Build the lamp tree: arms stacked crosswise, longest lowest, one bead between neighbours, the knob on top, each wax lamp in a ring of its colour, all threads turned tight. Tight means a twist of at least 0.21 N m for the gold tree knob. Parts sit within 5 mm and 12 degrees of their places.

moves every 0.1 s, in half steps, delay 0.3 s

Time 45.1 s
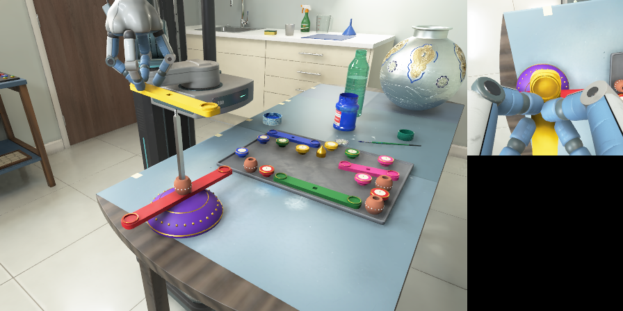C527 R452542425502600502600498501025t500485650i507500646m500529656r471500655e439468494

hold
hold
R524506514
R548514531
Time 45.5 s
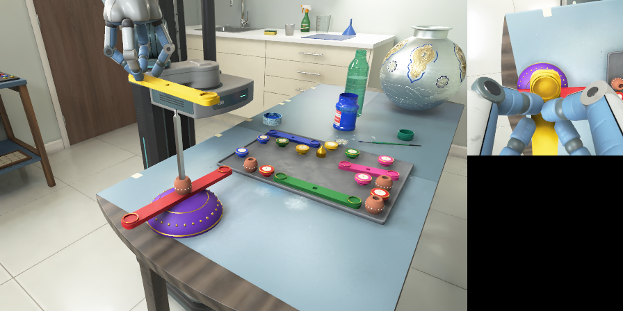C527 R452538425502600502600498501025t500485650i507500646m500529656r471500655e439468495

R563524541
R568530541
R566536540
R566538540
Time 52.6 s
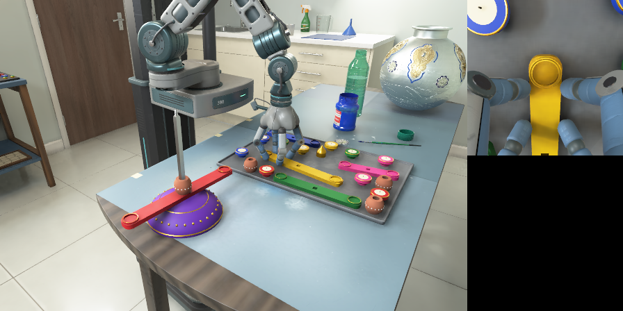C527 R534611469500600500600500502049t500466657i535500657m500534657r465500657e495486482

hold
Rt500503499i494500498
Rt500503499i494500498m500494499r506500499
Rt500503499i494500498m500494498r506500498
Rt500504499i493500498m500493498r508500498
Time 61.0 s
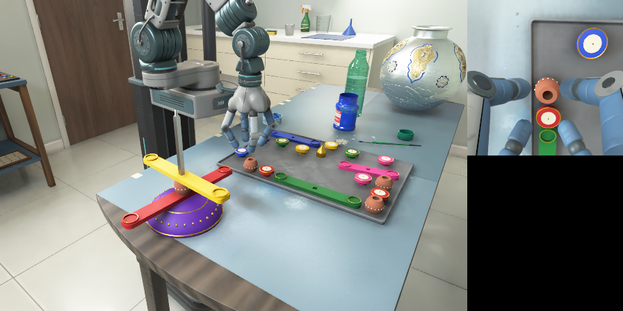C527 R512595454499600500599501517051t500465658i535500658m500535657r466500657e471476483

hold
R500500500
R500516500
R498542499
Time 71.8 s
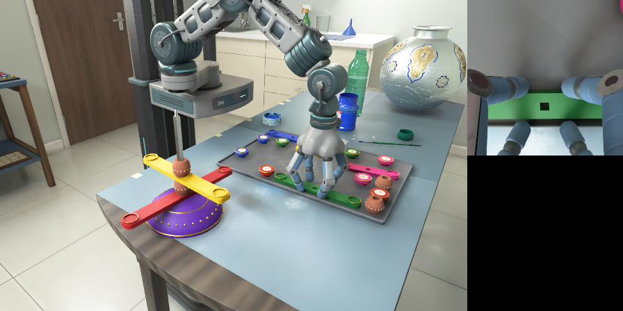C527 R552610426501600500515500401057t500462657i538500657m500538658r462500657e507500459

Rt500505500
Rt500505500i495500500m500494500r505500500
Rt500505500i495500500m500494499r505500500
Rt500505500m500493499r506500500
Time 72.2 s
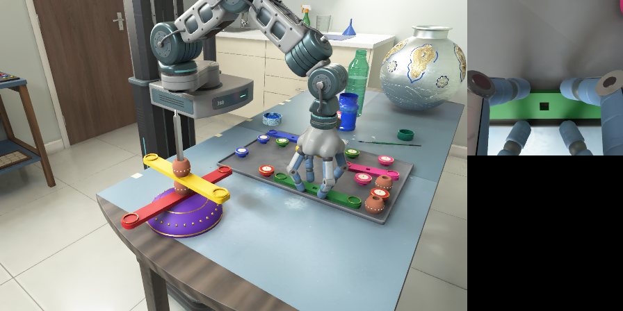C527 R552610425500600499514499401052t500466657i535500657m500537658r463500658e507500459

Rt500505500i495500500m500493499r506500500
Rt500505500i495500500m500495500
Rt500506500i495500500m500495500r506500500
Rt500506500i495500500m500495500r507500499
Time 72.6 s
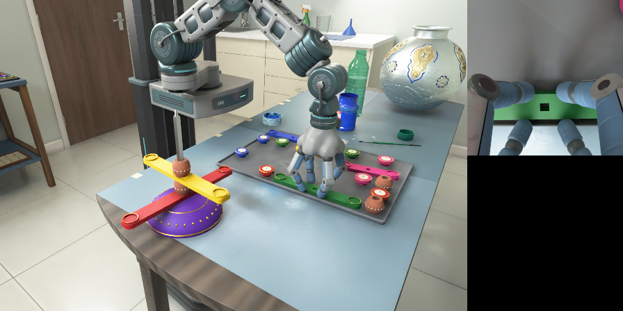C527 R552610425500600499514499401045t500471657i530500657m500534658r465500658e507500459

R499508502t500501500i499500500m500499500r508500499
Rt500500499m500499499r508500499
Rt500511495i487500494m500486494r514500494
Rt500519491i475500487m500474488r526500487
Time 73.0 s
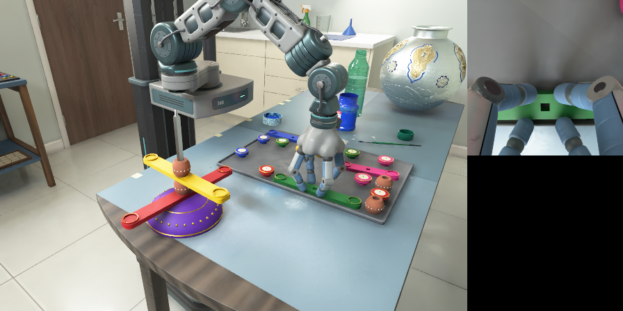C527 R552610425500600500514500401037t500474658i527500658m500530658r467500659e507500459

Rt500526487i465500480m500464481r536500480
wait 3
R499478502
R496444498502496501500
R482410486500488500500
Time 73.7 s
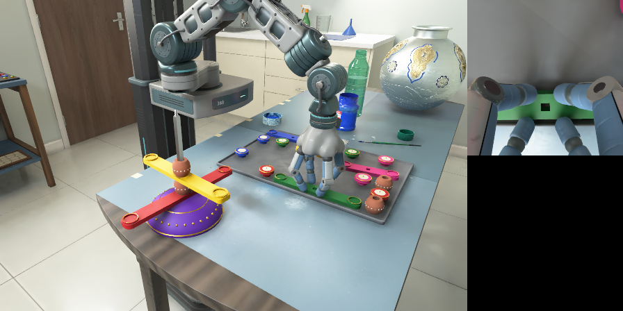C527 R552610425501600500514500401037t500474658i527500658m500530658r469500658e506500459

R463394474500480500500
R445394465500472500500
R434402460502464501500
R424410458502458501500e434472503
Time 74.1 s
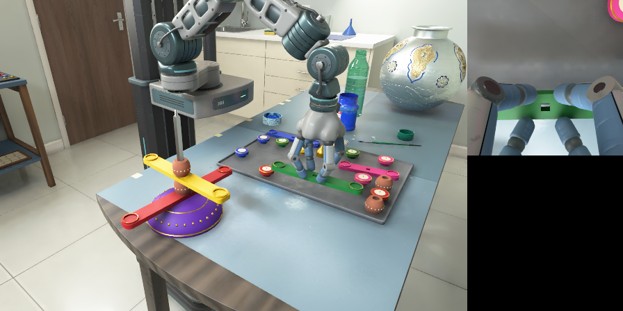C527 R550597424501600500520500402037t500474658i527500658m500530658r469500658e503494461

R420416458500456500500
R414420462500454500500
R410422465499454502500
R407426468499452502500
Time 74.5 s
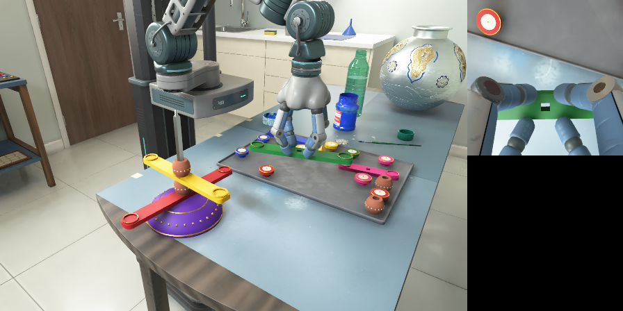C527 R535576415501600500546500411037t500474658i527500658m500530658r469500658e489485462

R402428470502450501500
R400432476502448501500
R398434480500448500500
R395438487499448502500
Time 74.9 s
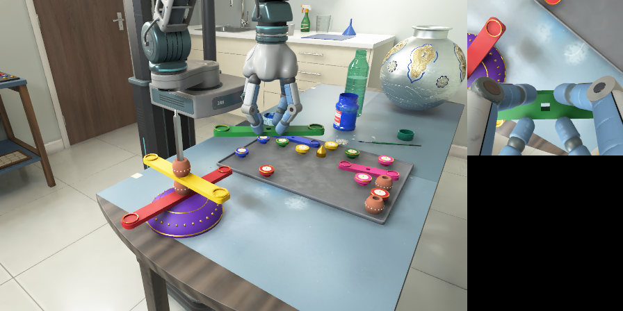C527 R516560408501600500574499432037t500474658i527500658m500530658r469500658e476480465

R391444492499448502500
R389452497502446501500e442496520
R389462502502448501500
R411488507500458500500
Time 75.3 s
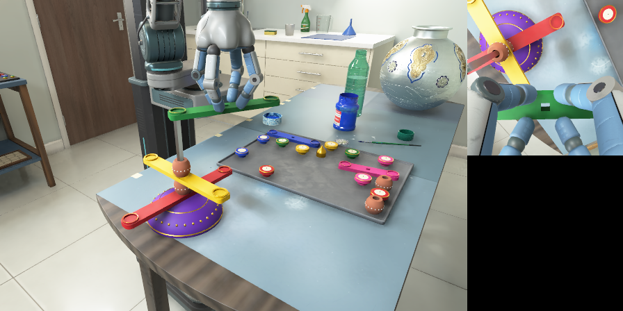C527 R494546405501600501594500465037t500474658i527500658m500530658r469500658e464476468

R441508506500472500500
R472512504501486503500
hold
R502500501500500500500
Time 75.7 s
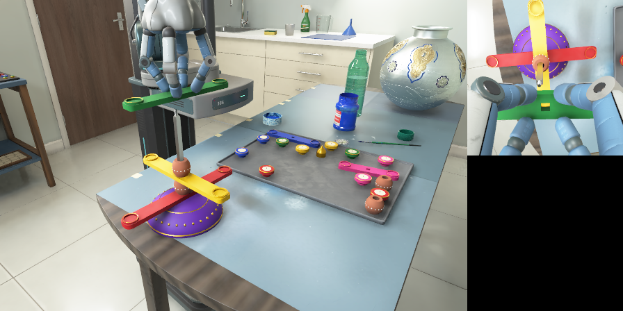C527 R473541405501600501600499498037t500474658i527500658m500530658r469500658e452475473

hold
hold
hold
R499520502498500499500
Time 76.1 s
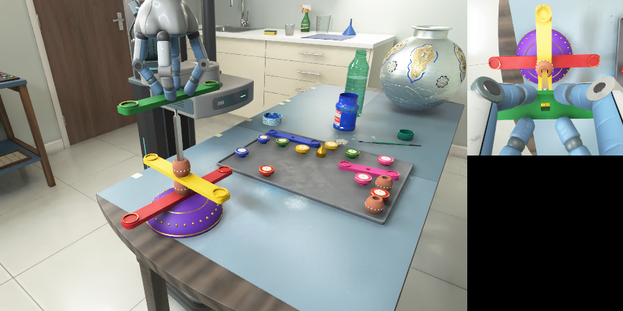C527 R471542405500600501600500502037t500474658i527500658m500530658r469500658e451475474

R498538504496500498500
R499540502
R502534501
R502536501
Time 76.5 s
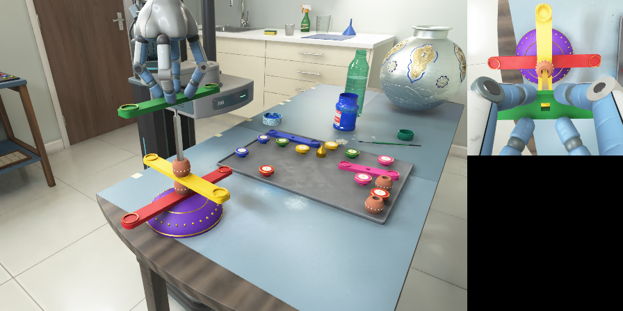C527 R471543405501600501600499502037t500474658i527500658m500530658r469500658e450475474

R499544502
R497564501
R498582499
R499582502
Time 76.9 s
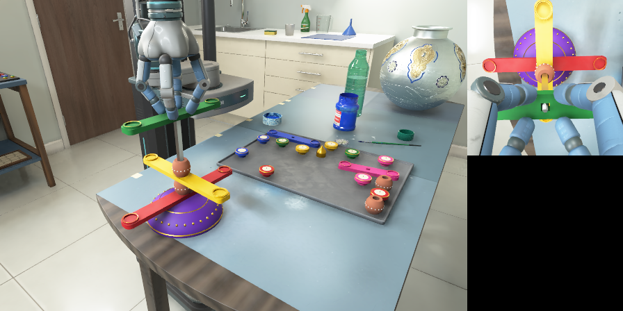C527 R471552406501600500600499502037t500474658i527500658m500530658r469500658e450475474

R499572502
R499554502e499522487
R499536502e500516489
R499518502
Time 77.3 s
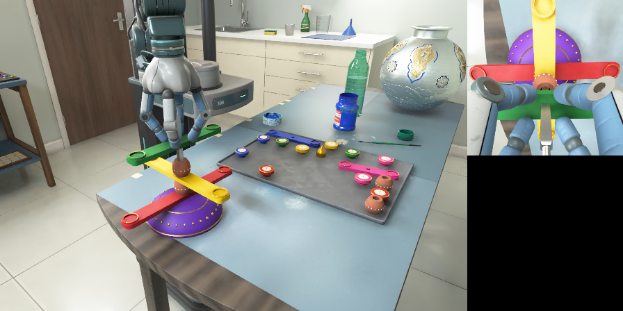C527 R471567406501600500600499502037t500474658i526500658m500530658r469500658e451478471

hold
hold
hold
Rt500522489i469500483m500468483r532500483
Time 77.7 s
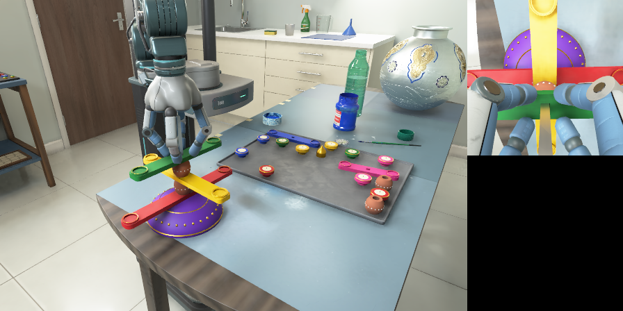C527 R471576406501600500600499502037t500474658i526500658m500530658r469500658e451480469

Rt500508495i486500492m500483492r517500492
Rt500492499i505500498m500502498r499500498
Rt500486499i513500499m500509499r492500499
Rt500485501i515500501m500511500r490500500
Rt500491500i511500501r490500500
R501500498t500498500i504500500m500504500r496500500
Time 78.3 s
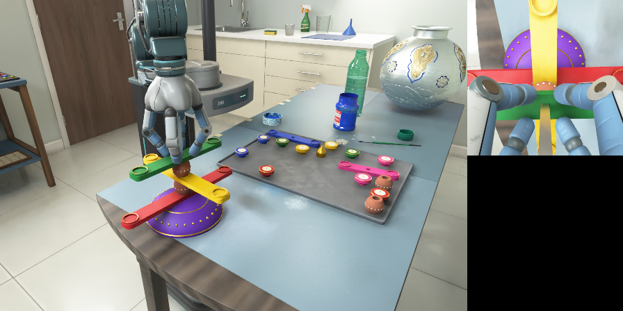C527 R471576406501600500600499502038t500474657i527500657m500530657r469500658e451481469

Rm500501500
Ri499500500m500499500r501500500
hold
hold
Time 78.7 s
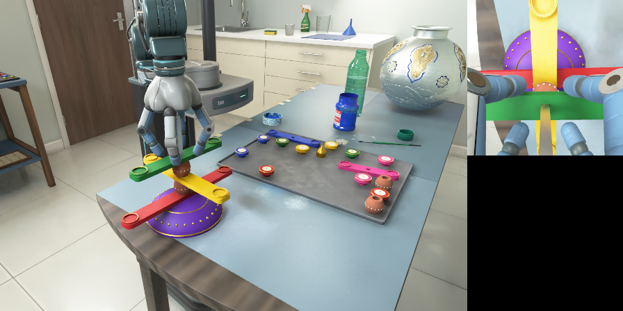C527 R471576406501600500600499502061t500460657i540500657m500540657r460500657e451481469

R500466500
R500426500
R500392500
R504380500
R528392501502498501500t500503500i495500499m500495499r505500499
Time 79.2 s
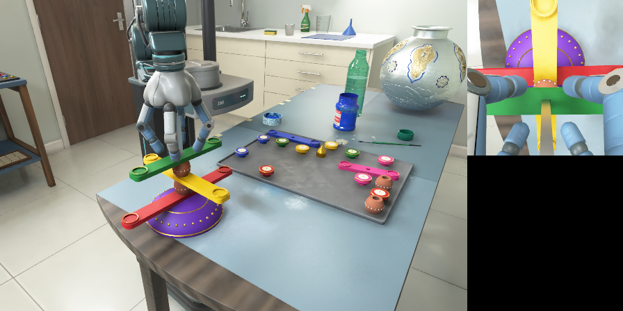C527 R471573406501600500600499502060t500460657i539500657m500539657r460500657e451480469

R556416499t500502500i499500500m500498500r502500500
R593464499502496501500t500503499i495500499m500495499r505500499
R620506497500494500500t500499500i501500500m500501500r499500500e554516473
R631532498500494500500t500502499i496500499m500496499r504500499
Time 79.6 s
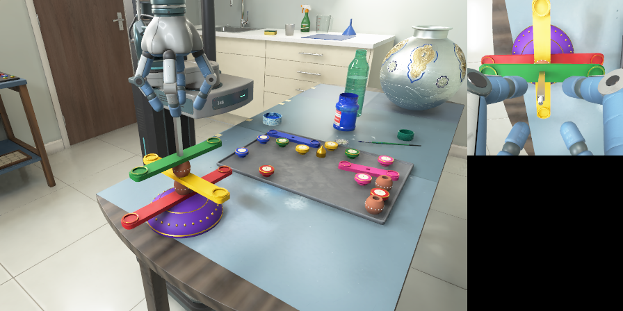C527 R474548406501600500600499502057t500462657i537500657m500538657r462500657e451475474

R628540499500496500500t500501501i500500501m500500501r500500501
R628544499500496500500t500502500i496500499m500496499r504500499
R626546498500496500500t500501501i500500501m500500501r500500501
R624548497500494500500t500502499i496500499m500496499r504500499
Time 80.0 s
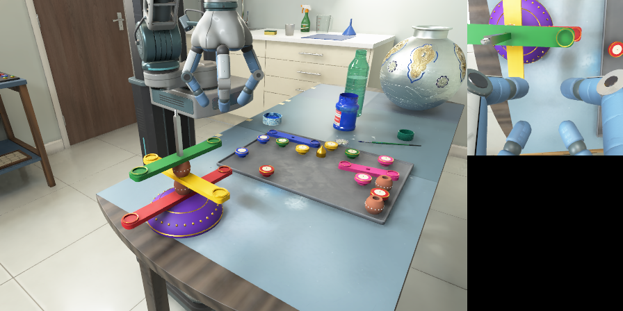C527 R495548405501600500600499506054t500463657i536500657m500536657r464500657e462477469

R624552499500494500500t500499501i502500501m500502501r498500501
R621554500498496499500t500502499i496500499m500496499r503500499
R621556500498496499500t500499501i502500501m500502501r498500501
R620558497498494499500t500503499i496500499m500496499r504500499e588558476
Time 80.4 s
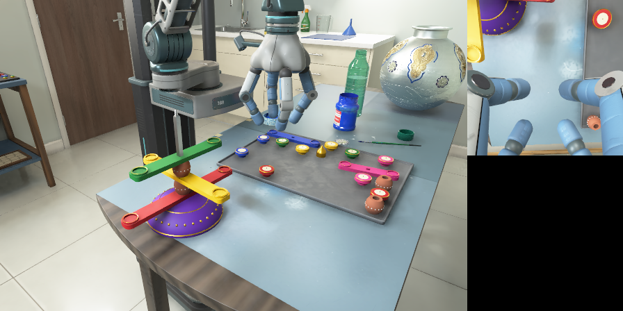C527 R525559405500600501600500510049t500465657i533500657m500533657r466500657e479483462

R620560497t500505499i492500498m500492498r508500498
R616564498500496500500t500500501i502500501m500502501r499500501
R613570499498494499500t500498501
R607580498
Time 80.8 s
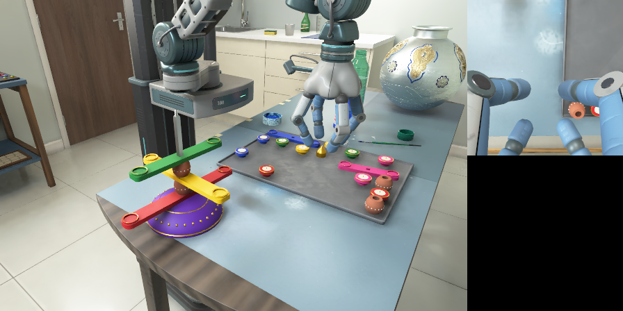C527 R551571405500600500599500513047t500466657i532500657m500532657r467500657e499493455

R594584498499496497500
R564576498i501500500m500501500r499500500
R534562497
R512534496
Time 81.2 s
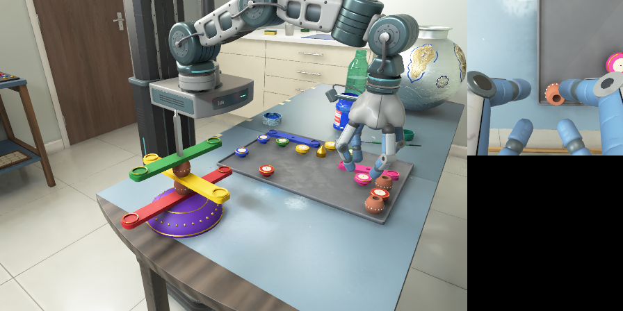C527 R572584405499600500599501516049t500466658i534500658m500534658r467500657e519507452

hold
hold
hold
hold
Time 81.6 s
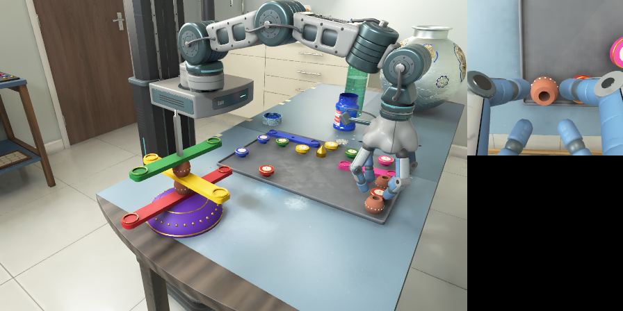C527 R582597404500600501599500517050t500465657i535500658m500534658r466500658e528517450

hold
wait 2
R498528499
R498554499499498502500
R498558499
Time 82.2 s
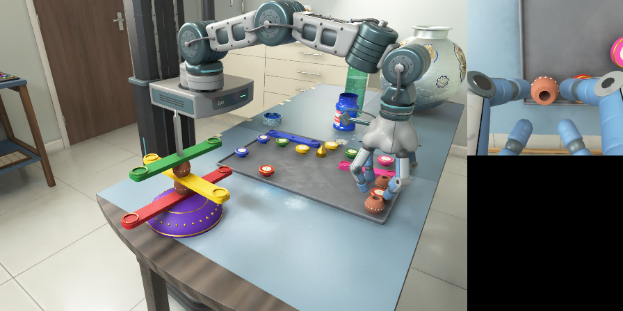C527 R581597404500600500599500517050t500465657i535500658m500534658r466500658e528517450

R500542500e503526499
R500522500e497516501
Re497508501
hold
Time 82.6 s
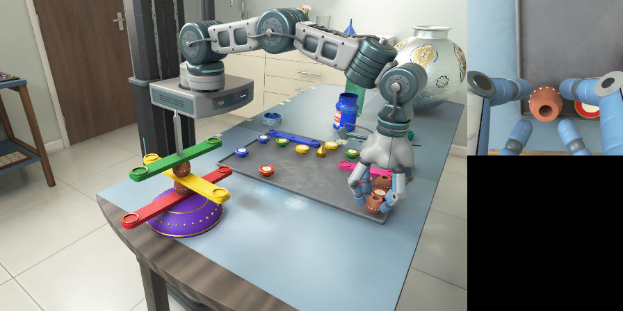C527 R581607404499600500598501518050t500465657i535500658m500534658r466500658e529521450

Rt500505500i495500500m500495500r505500500
hold
Rt500505500i495500500m500495500r505500500
Rt500505500i495500500m500495500r505500500
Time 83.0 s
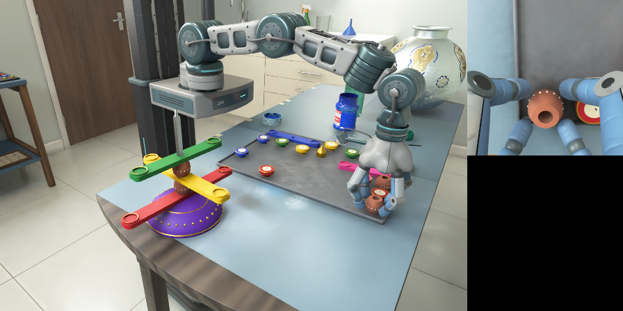C527 R581609404500600500598500518050t500465657i535500658m500534658r466500658e529524450

Rt500505500i495500500m500495500r505500500
Rt500505500i495500500m500495500r505500500
Rt500501499i498500499m500498499r502500499
Rt500504498i494500497m500493497r506500497
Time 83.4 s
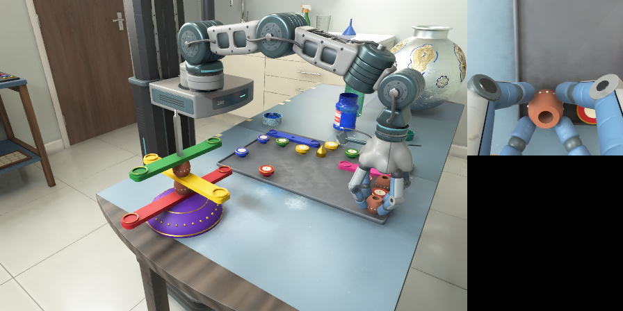C527 R581609404500600500598500518037t500472658i528500658m500528658r472500658e529524450

Rt500507497i489500495m500488495r511500495
Rt500508496i487500494m500487494r513500494
Rt500508497r512500495
Ri488500495
hold
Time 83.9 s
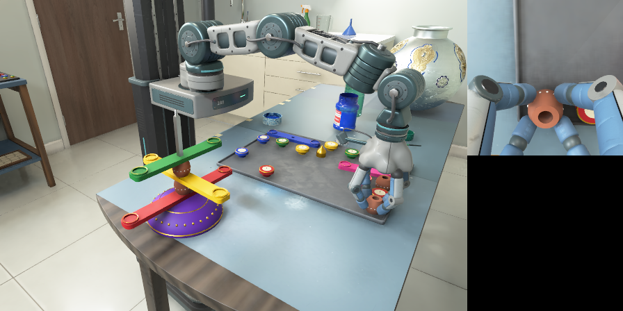C527 R581609404500600500598500518034t500474657i527500657m500527658r473500657e529524450

Rm500488495
hold
hold
R497468501
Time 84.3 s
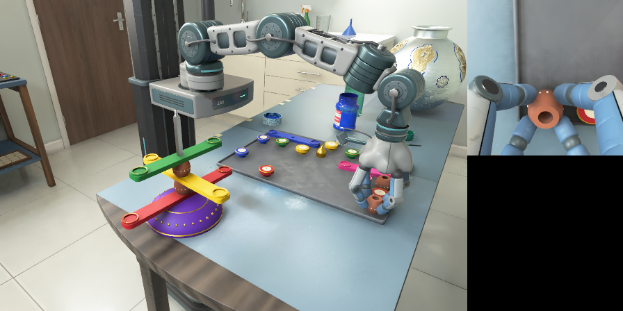C527 R581609404500600500598500518033t500474657i526500657m500527657r474500657e529524450

R489436500
R461414501500502500500
R428414501500504500500
R407416501500504500500
R398422501502504501500
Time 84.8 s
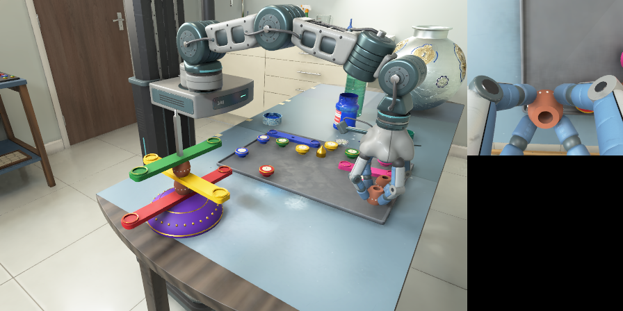C527 R580600404500600500598500518033t500474657i526500657m500527657r474500657e528519450

R393430502502504501500e405438515
R392434501502504501500
R389436502502506501500
R389438502
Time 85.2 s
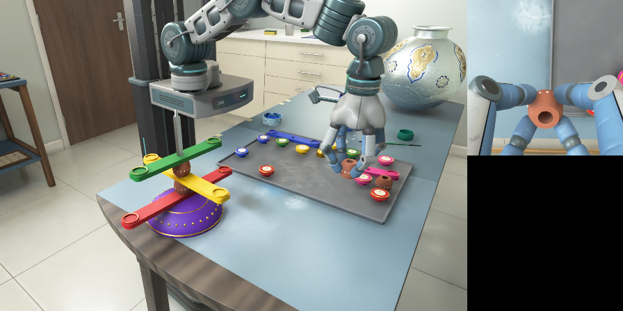C527 R560583404500600499599500515033t500474657i526500657m500527657r474500657e512503452

R387440501502504501500
R387440501502506501500
R389440502
R390442500501504503500
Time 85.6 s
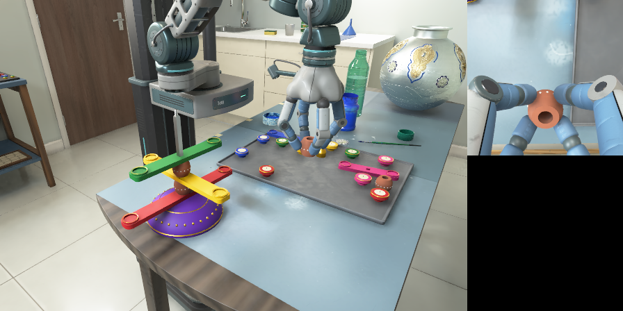C527 R540572404500600499599500512033t500474657i526500657m500527657r474500657e492491457

R387442501501506503500
R387444501502506501500
R385444500502504501500
R385446500502504501500e434486529
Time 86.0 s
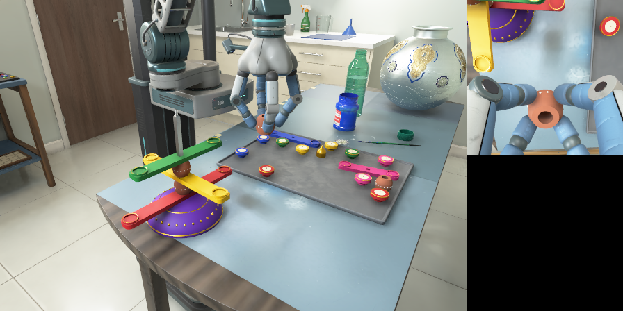C527 R513557405500600500600500508033t500474657i526500657m500527657r474500657e475481463

R387448501500506500500
R390454500500506500500
R409470500
R433486500501502503500
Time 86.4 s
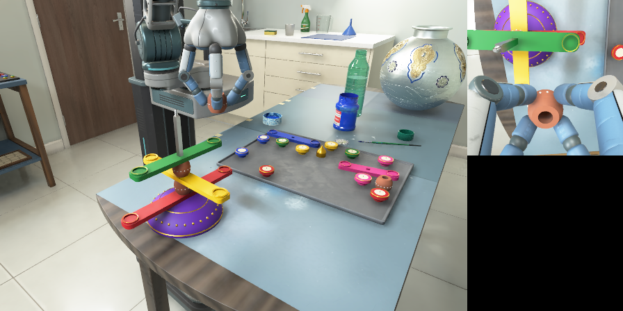C527 R489546405500600500600500504033t500474657i526500657m500527657r474500657e461476470

R463496500
hold
hold
hold
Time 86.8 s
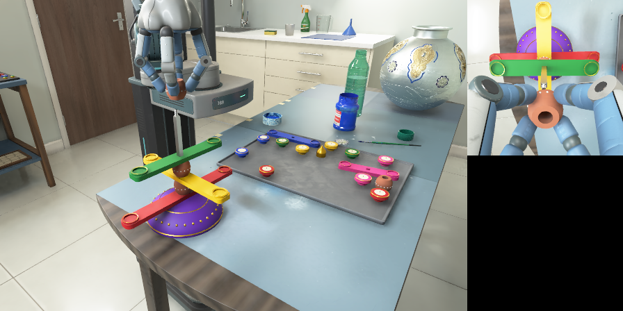C527 R471540405500600500600500502033t500474657i526500657m500527657r474500657e452474474

hold
hold
hold
hold
